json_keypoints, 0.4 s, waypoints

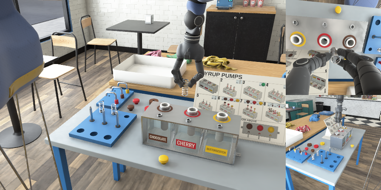R 554 -571 281, 0 5 -100, 14 99 5, 13, tips 0 -17 176, 15 19 178, -15 18 178. Base. Camera -485 -648 727, 87 23 -44, 24 -97 -2
{"arm": {"points": [553.6, -577.1, 401.2, 551.7, -587.3, 280.5, 556.3, -554.2, 282.3], "thumb": [0.0, -17.3, 176.2], "index": [15.2, 18.8, 178.2], "middle": [-15.2, 18.4, 177.7]}, "base": [0.0, 0.0, 0.000]}

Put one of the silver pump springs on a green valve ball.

{"arm": {"points": [526.6, -669.5, 411.2, 525.4, -673.7, 290.9, 528.2, -653.9, 291.8], "thumb": [0.0, 2.6, 167.2], "index": [15.2, 1.8, 171.2], "middle": [-15.2, 3.4, 171.7]}, "base": [-0.1, 0.0, 0.000]}
